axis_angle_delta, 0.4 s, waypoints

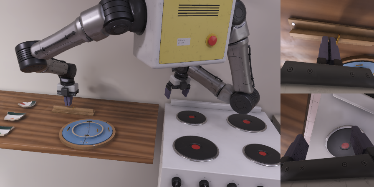R 293 -194 114, 21 3 -98, 1 -100 -3, 94. L 486 322 54, 0 0 -100, -54 -84 0, 3. Base. Camera -875 561 678, 84 -39 -38, -41 -91 5

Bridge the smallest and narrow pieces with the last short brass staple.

right position: 0.0 0.0 0.0
left position: -9.2 -2.2 1.2; rotation: 0.01 0.01 -1.00 30.2; gripper: 0.0
base: 0.0 0.0 0.0
